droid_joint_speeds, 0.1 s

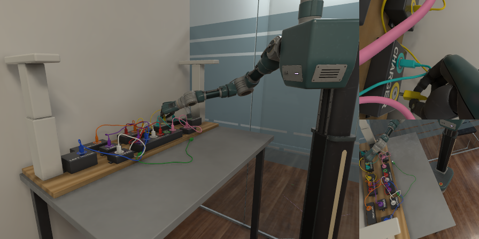R joints 16 57 -25 83 4 -35 6, 599 -519 98, 30 -71 -64, 94 33 8, 1, tips 15 36 123, 16 59 125, 7 45 63, -10 43 57, -22 42 52. Torso joints 752. Base. Camera 546 821 402, -3 -97 -23, -100 3 -1

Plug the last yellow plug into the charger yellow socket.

[0.02, -0.05, -0.01, -0.09, -0.04, 0.05, 0.00, 1.00, 0.000, 0.000, 0.000, 0.000, 0.000, 0.000, 0.000, 0.000, 0.000, 0.000, 0.000, 0.000, 0.000, 0.000, 0.000, 0.000, 0.000, 0.000, 0.00]
